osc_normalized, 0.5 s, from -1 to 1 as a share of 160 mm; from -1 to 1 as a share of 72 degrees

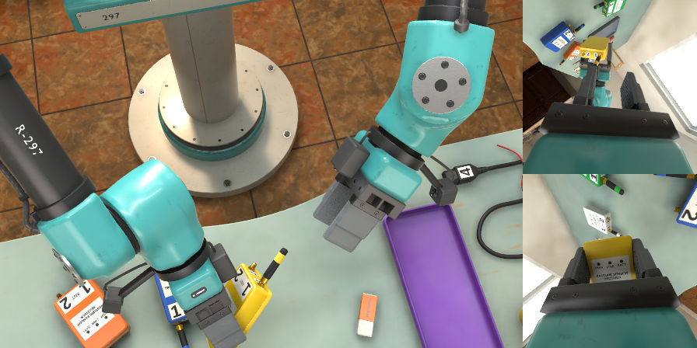R 767 -61 135, 65 26 -71, -70 -16 -70, 65. L 705 94 246, 52 -67 -54, 72 -1 70, 40. Camera 872 -30 883, -36 8 -93, 21 98 0

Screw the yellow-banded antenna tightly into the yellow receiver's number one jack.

[0.004, 0.109, -0.087, -0.184, -0.034, 0.202, -0.16, -0.062, 0.571, 0.074, -0.004, 0.005, 0.104, 0.14]
